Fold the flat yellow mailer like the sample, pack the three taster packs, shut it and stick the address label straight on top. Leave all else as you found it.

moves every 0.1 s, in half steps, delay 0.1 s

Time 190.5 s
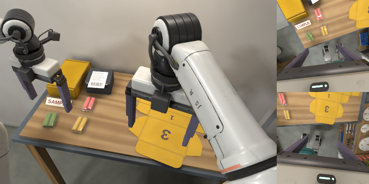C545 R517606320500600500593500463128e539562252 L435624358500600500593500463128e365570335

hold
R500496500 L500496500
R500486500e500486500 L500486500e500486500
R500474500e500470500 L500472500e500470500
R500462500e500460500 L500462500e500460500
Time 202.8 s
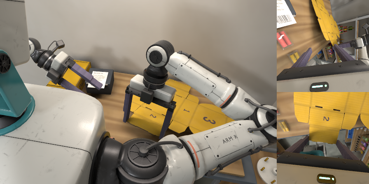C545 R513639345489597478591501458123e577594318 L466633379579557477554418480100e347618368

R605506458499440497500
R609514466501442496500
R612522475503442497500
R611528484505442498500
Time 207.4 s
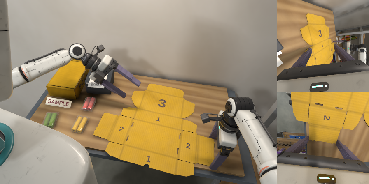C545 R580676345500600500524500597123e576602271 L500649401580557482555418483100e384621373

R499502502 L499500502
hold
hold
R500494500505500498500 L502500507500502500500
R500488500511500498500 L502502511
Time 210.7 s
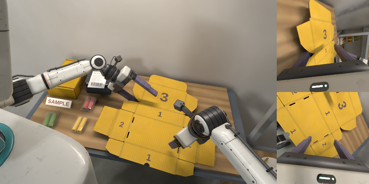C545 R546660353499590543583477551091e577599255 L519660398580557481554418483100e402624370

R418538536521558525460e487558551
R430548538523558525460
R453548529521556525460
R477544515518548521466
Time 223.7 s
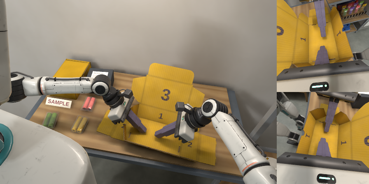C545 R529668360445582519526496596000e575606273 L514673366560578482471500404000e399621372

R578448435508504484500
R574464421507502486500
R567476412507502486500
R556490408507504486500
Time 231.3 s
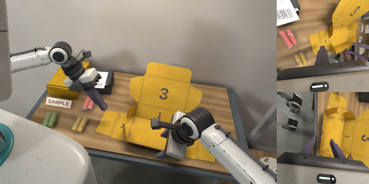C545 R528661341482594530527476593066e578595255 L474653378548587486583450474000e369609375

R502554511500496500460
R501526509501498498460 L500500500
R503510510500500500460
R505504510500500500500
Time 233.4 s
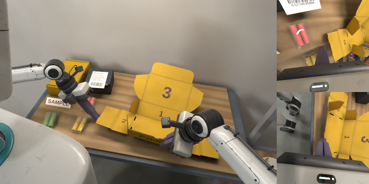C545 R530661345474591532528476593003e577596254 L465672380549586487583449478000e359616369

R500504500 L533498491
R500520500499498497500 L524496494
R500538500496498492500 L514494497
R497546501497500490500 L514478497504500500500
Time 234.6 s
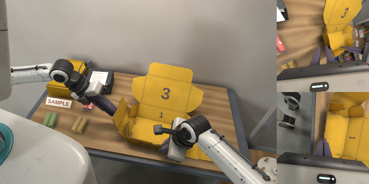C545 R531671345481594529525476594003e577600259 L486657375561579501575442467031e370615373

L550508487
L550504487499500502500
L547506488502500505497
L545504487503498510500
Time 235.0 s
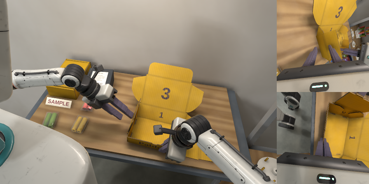C545 R531671345481594529525476594003e577600259 L497658372563577500573440467050e379618374

L541500488503496514500
L528496489503498510500
L506498496500500500504
L462500509497502490500
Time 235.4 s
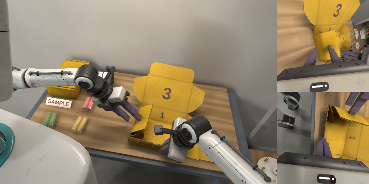C545 R531671345481594530526476593003e577600258 L504658370557582503578447467047e391616375

L419500523496504483500
L387504535e364500481
L380494530e372480478
L407452497498502499500e406464484
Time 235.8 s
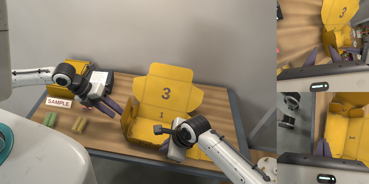C545 R531671345481594529525476594003e577600258 L485658376564577501573440467050e371617372

R494502500500500500500 L440416465500504500500
R468502512500504500500 L464424472514524507500
R438502522500506500500 L477454493527546514500
R423502529498506499500 L481470506531556514500
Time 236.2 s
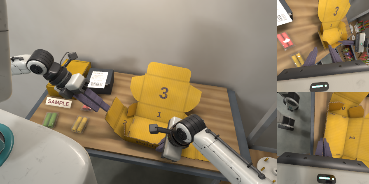C545 R526671347482594530527475593003e577601261 L473644371561579498570445454050e358609371

R423502529498506499500e487522576 L482474504533556514516
R424502527500508500500e482518577 L483480500533556514500
R429502525500506500500 L489488496534556513500
R456500516499504502500 L513500481534552513500
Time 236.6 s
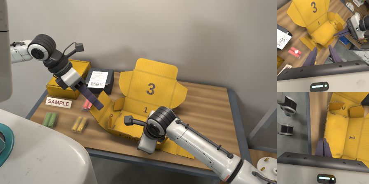C545 R509671353484594531533476591003e574606277 L469639371550586495546468417062e363602374

L540512466534550513500
R499500502 L551524459534548513500
L548534462532548512500
L545538465532548512500e576490507
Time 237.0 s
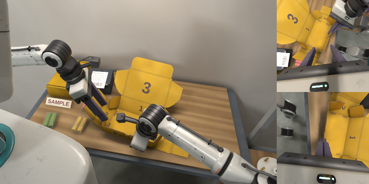C545 R505671354484594530534476591003e571608283 L478643364540592500512495401066e377600378

L542540467534546513500e573488504
L542542467534546511500
L540540468531544509500
L525524479519528507500
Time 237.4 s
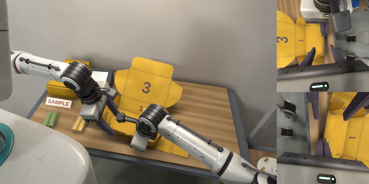C545 R505671354484594531534476591003e571607283 L487652357533594511475520405066e394598379

L508506495
hold
R500502500
hold
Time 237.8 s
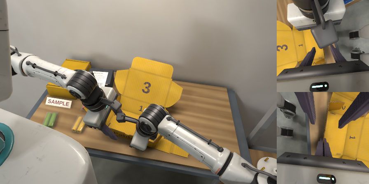C545 R505671354484594531534476591003e571607283 L489654355532594513467524409066e400598379

hold
R500502500500500500537 L502546505
L503588510
L501584509
R501494498499502504500 L502554507501500498460
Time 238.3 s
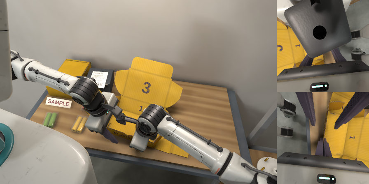C545 R505671354485594531534476591003e571607283 L490664356532594513467524409066e399603378

R504460489491522512500 L502526505501502498460
R511424481482544519500 L504510508500500500460
R534420478478552524500 L504502512500500500460
R556434482476552523460 L505502510500500500465
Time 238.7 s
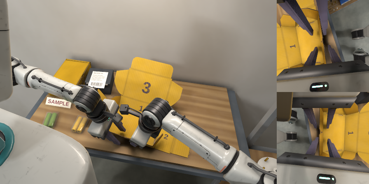C545 R506663352482595527550485585040e573604282 L490671358532594513467524409035e399607377

R577452488476552523500 L502500505
R589470495478552524500
R594486499478554524500 L500500500
R596496500476554523500
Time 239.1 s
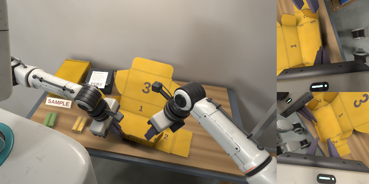C545 R522652349474594519581511558039e576599271 L491672359532594513466524409003e399607377

R598506500476552523500
R596514500479552522500
R594522499479552522500
R594528499477552521500
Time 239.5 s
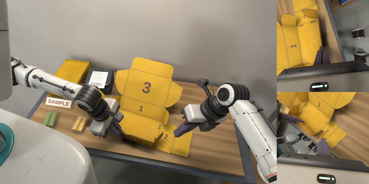C545 R544652349463592516592534518000e577598264 L491672360532594513467524409003e399607377

R594530501477552521500e500500506
R585528502480550520500
R553516501487530512500
R517508500495510502500
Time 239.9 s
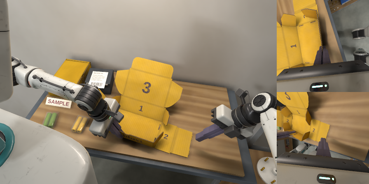C545 R564658350453587517583549475000e577599265 L491672360532594513467524409003e399607377

hold
hold
hold
R500518500 L500480500498500495500
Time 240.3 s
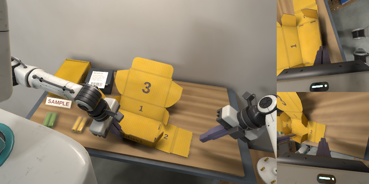C545 R566659349453587517581550470000e577599266 L491672360532594513467524409003e399607377

R501540503 L500460500497500490500
R499556502 L500454500495500490500e478478507
R497560501 L501458498495500490500
R487538506 L500474500
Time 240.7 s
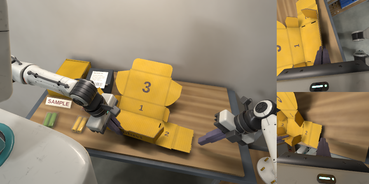C545 R566667350453587517581550470000e576602267 L491665359537592511468524408003e395604378

R475510510
R468498512
R468496512 L500504500
R478496509 L500520500500500504500
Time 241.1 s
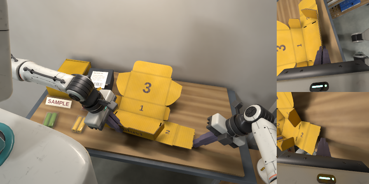C545 R562672351453587517582549470000e576604268 L491661359540591511469524408003e394603378

R487494506502500501500 L500538500502500507500
R485478505504500500500 L502546501503500510500
R479460505507500498500 L502542501505500510500
R471444510510500497500 L501524503
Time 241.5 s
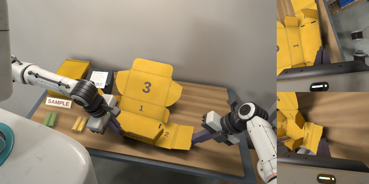C545 R558669353454587518582550470000e576603267 L491668359535593511466523409003e396605378

R462440516514500497530 L498510499501498503500
R457454518523498500500
R457476518530496505540 L500500500501498503500
R460496517521496512540 L502500501
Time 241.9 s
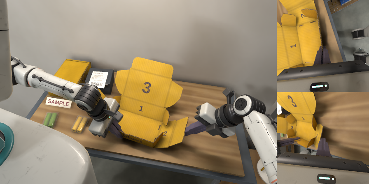C545 R550658356456585529583551477000e577600262 L491672359533594513466524409003e398607377

R460506517512496515540
R454508519505498510534
R451508518
R453508519e499500525
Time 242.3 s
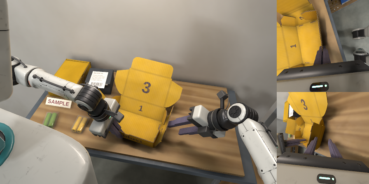C545 R541658360448577537579560485050e577602260 L491672359532594513467524409003e399607377

R453506519498500495497e499500525
R455502517495502490500e498502529
R458500514494502487500
R471498508
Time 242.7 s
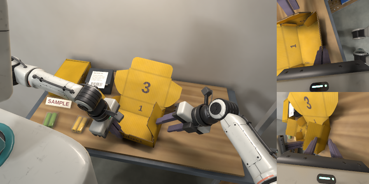C545 R531659364452580536581557483049e576603266 L490672360532594513467524409003e398607377

R494498500
R535498485504498508504
R574500472507496515494
R599504462503498510500
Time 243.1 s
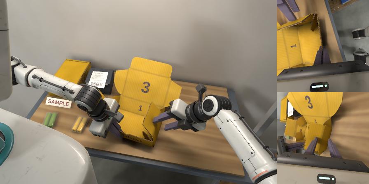C545 R530658364453581535581555483047e576602266 L491672360532594514467525409003e399607377

R605502460499502497483 L500500500498502499540
R602512461496504488500 L498500499500502500540
R593524462495504485500 L500500500500500500540
R556518476495502490500 L500500500500500500540
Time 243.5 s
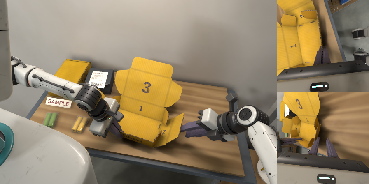C545 R552660356452580536581556483030e577600257 L491671359533594513466524409003e399606377

R517506494 L498494499497500501535
L489456494494500504500
L482416491491500507540
L478414507488500508540
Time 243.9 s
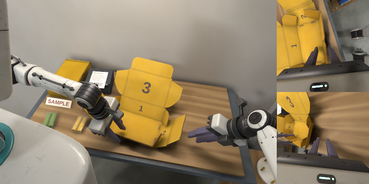C545 R560662353456583535583552481030e577600255 L490667359531594511466522408043e398604378

L475436533486500508540
L469468567486500508540
L464492591488500510535
L460500601488498510500
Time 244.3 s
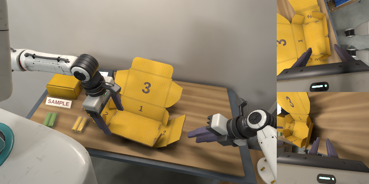C545 R560662353456583535583552481030e577600255 L484653366526597502465511407111e394597379

L463502595488498508500
L476502557
L491502518
hold
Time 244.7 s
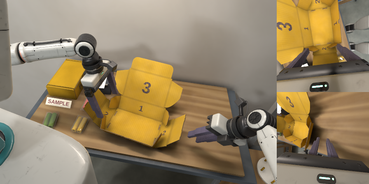C545 R560662353456583535583552481030e577600255 L476653384520598494465501406126e389597380

hold
R500500500 L502500501500500500500
hold
hold
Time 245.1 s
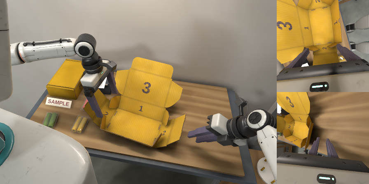C545 R560662353456583535583552481030e577600255 L476653385520598494466502406126e389597380

L500514496
L498526493e498508499
L500524496e498506499
R493496502 L501516498e498506499
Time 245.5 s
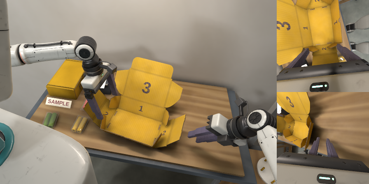C545 R560662353456583535583552481030e577600255 L476656384520598494465502406126e389598379

R451480516501500503500 L500516500e498506499
R410466529504498508520e501494513 L500514500500500500476
R419480529504496512500 L505516493
R447502523505496515500 L511520487499500502460
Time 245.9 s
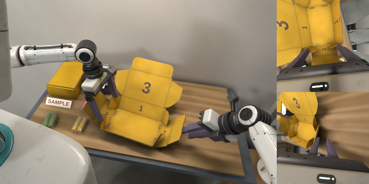C545 R549658356454581535582554482030e577599257 L477658384521598495466502406126e388598379

R457510518 L515526482499502502460
R457506518 L513534481495502502460
R472504513 L506540483488502504460
R491504507499500502500 L502542490485500505460
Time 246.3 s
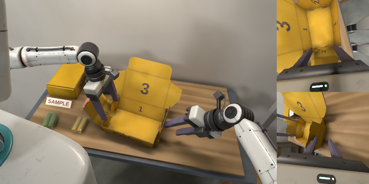C545 R538658360448578536579560485050e577602261 L479659381521598496466503406085e391599379

L500536494487500506500
hold
hold
hold
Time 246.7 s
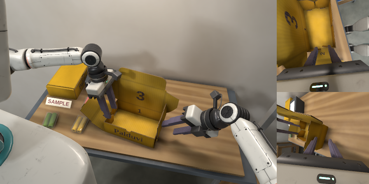C545 R537658360448577536578560485050e577602261 L480661380519598490465497406046e393600379

L498522499
L498520499
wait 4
R502502505
hold
hold
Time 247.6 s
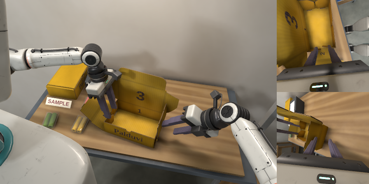C545 R537658361448577536578560485050e577602261 L480661380519598490465497406045e393600379

hold
R481502512501500498500
R460504521500500496497
R456504522495502490500
R457502518493504485494 L498520499
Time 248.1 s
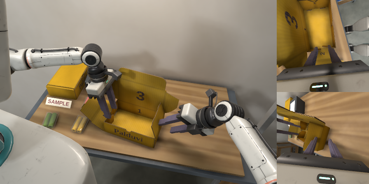C545 R533659362449578536580559485050e576603264 L480661380519598490465497406045e393600379

R463510514489506472500
R473522509485510460497
R485530505482510457500
R493534502482510457500
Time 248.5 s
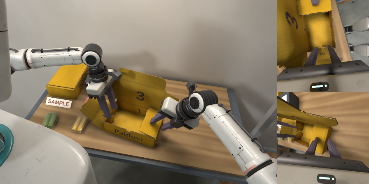C545 R526660365468589532589540477043e575602274 L480661380519598489465496406045e393600379

R498536499481512454500e472494586
R503536497482512451500e464492591
R510534497483510453497
R515530495485508460492
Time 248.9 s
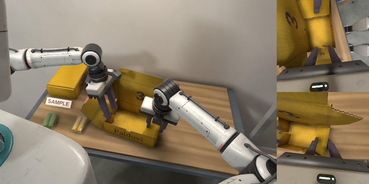C545 R524666365503598521594504467044e569601292 L480661380519598489465496406045e393601379

R517520496489506472500
R514510497494504483485
R511508498496502492500
R509510499499500497490
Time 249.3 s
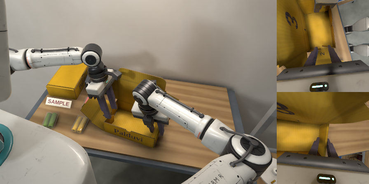C545 R528670364526596513591481463029e563601302 L480661380519598489465496406045e393601379

R509510499500500500490
R504510500499500502490
R504508500499500502490
R504508500498500499491
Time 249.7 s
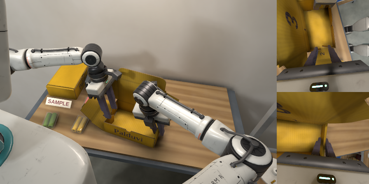C545 R529671363526596513591480463018e564601301 L480661380519598489465496406045e393601379

R504508500497502497492
R504508500498502495492
R507508498494504487500
R510508497489506477500
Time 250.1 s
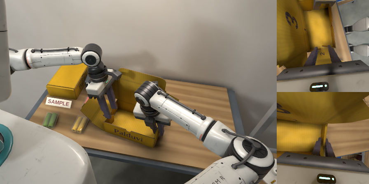C545 R529671363525596513591481463017e564601301 L480661380519598489465496406045e393601379

R510508497488508470500
R510506497489508472490
R505508498496502494490
R502510501503498514490
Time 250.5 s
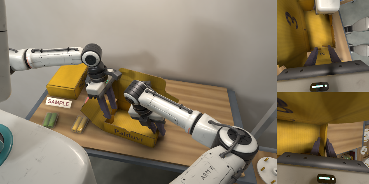C545 R530671363538592508586468462024e559601308 L480661380519598489465496406045e393601379

R500512500508496524490
R499512502509494527490e534498449
R497512501509494527491
R497510501507496526492
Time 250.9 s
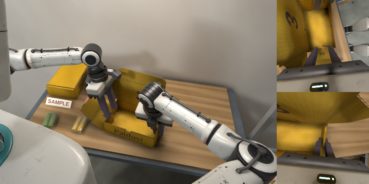C545 R529671364517597516593490464014e566601298 L480661380519598489465496406045e393601379

R499510502503498516494
R502508501499498502495
hold
hold
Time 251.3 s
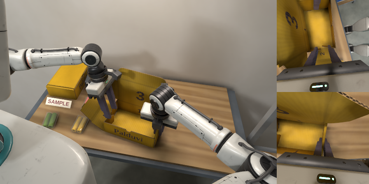C545 R528671364507598520594500466009e569602291 L480661380519598489465496406045e393601379

R504508501500500500500
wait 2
R507508498494504487500
R510506497489506472500
R512504496486508463500
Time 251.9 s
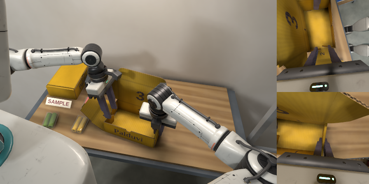C545 R528672364512598518593495465011e569602293 L480661380519598489466496406045e393601379

R512504496483510460494
R512504496483510460493
R510504495485508465491
R505506498494504487490
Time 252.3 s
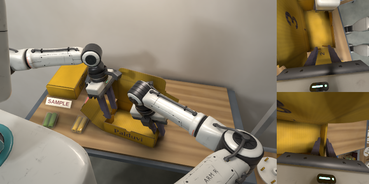C545 R530671363536593508587470462023e561601305 L480661380519598489465496406045e393600379

R502508501504498512490
R499510502508496524490
R499510502509496527490
R497510501508494529491e534500444
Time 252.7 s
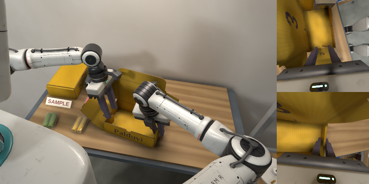C545 R529671363524596513591483463017e563602302 L480661380519598489465496406045e393601379

R497510503508494529492
R499508502504496517494
R502508501501500503495
hold
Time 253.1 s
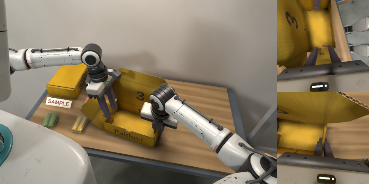C545 R528672364507598520594500466009e569602291 L480661380519598489465496406045e393601379

hold
hold
hold
R503508499500498500516
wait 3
